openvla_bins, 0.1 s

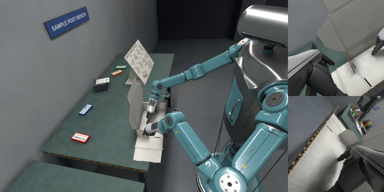R 44 144 1104, -10 74 67, -40 59 -70, 73, tips 15 -14 122, 15 105 123, 6 43 74. L 55 206 857, 14 61 78, 98 2 -19, 72, tips 15 12 123, 16 -105 124, 6 -44 75. Base. Camera 1604, -10 -79 -61

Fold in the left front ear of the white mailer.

128 128 128 128 128 128 154 128 128 128 128 126 129 128 128 128 129 139 137 128 128 128 190 128 128 128 128 128 128 128 128 128 128 128 128
